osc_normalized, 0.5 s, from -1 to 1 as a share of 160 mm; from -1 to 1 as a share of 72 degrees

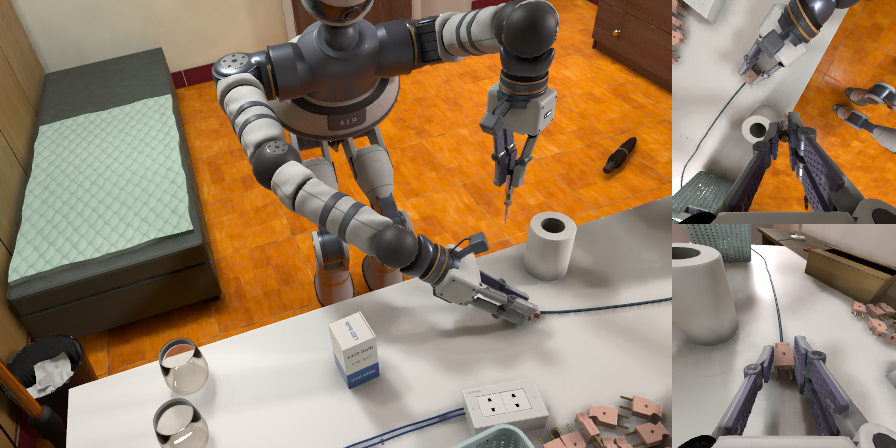R 661 134 26, 34 78 -52, 94 -33 11, 25. L 555 155 214, 0 0 -100, -86 -52 0, 10. Camera 1192 -226 766, -74 11 -66, 24 97 -11

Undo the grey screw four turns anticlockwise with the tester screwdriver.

[-0.105, 0.005, 0.053, -0.001, -0.004, -0.042, 1.00, 0.000, 0.000, 0.000, 0.000, 0.000, 0.000, 1.00]
